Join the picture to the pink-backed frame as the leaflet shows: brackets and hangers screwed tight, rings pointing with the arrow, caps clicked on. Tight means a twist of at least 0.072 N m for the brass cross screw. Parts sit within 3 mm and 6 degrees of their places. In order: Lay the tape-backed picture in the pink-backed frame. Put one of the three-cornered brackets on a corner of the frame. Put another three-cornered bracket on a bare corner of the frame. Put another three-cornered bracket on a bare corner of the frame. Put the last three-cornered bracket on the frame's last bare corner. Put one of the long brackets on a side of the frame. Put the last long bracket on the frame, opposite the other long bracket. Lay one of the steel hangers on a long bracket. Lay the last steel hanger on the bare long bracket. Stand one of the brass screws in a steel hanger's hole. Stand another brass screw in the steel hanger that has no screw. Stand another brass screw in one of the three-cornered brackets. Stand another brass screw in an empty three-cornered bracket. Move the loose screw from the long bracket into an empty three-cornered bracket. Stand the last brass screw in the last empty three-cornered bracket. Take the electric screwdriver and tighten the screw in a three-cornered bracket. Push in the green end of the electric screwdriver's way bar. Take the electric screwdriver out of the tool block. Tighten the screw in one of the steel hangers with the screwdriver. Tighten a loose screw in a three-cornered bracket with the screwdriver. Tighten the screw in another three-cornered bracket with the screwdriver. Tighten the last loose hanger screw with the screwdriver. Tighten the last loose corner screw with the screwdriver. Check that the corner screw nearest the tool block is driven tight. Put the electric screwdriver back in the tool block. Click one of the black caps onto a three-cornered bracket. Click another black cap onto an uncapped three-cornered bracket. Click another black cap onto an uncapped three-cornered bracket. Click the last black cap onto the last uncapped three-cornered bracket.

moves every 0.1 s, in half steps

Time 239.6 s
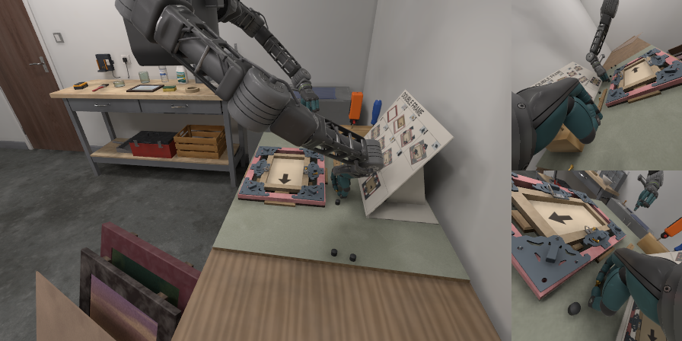C531 R563636431500600500486500599005t518532606i518560608m507544565r490542557e500540382 L556608539507592461482540590000t521456580i517452625m506456575r490460566e495514612

hold
hold
R499496502
R497490501
R497482498500502500500
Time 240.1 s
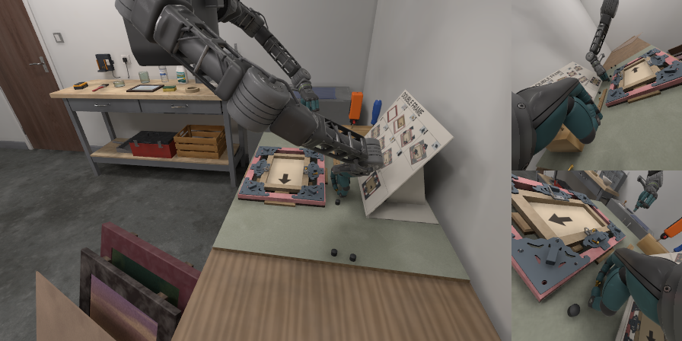C531 R563635431500600500486500599005t518532607i518560608m507544565r490542557e500539382 L556609539507592461482540590000t521456580i517452625m506456575r490460566e495514612

R495476494500506500500
R491474489500514500500
R486478485500524500500
R481484482500532500500
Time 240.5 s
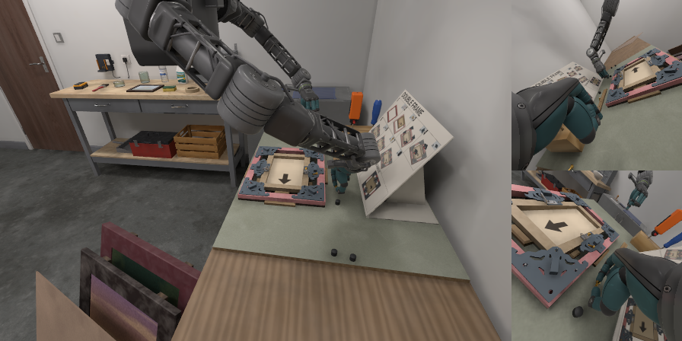C531 R560630428500600500498500600005t518532607i518560608m507544565r490542557e496536373 L556608539507592461482540590000t521456580i517452625m506456575r490460566e495514612

R478490483500536500500
R478492483500538500500e466482450
R481494482500538500500e470480455
R482494480503538499500e469480460
